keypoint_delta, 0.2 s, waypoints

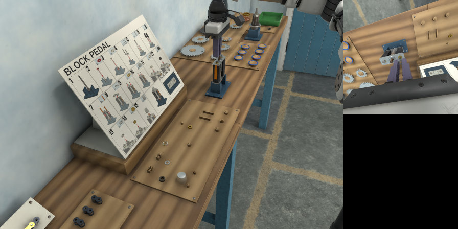R 133 472 965, 0 100 0, -47 0 -88, 9. Camera 643, -4 61 79, 100 7 0

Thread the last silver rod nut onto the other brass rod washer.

R501500502497501496502501504
